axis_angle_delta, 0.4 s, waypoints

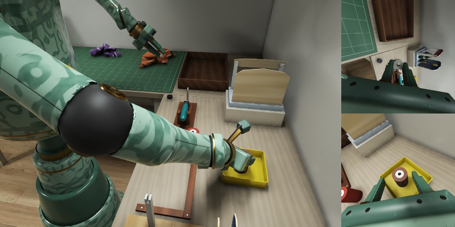R 597 -218 84, 63 47 -62, 60 -80 0, 70. L 429 323 205, 69 -20 -70, 53 -51 67, 23. Base. Camera 333 -662 580, 11 80 -58, 99 -15 -2

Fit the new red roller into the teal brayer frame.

right position: -6.8 4.0 3.0; rotation: 0.00 0.02 1.00 6.0
left position: 0.0 0.0 0.0; rotation: 0.52 0.83 0.19 0.5; gripper: 1.8
base: 0.0 0.0 0.0
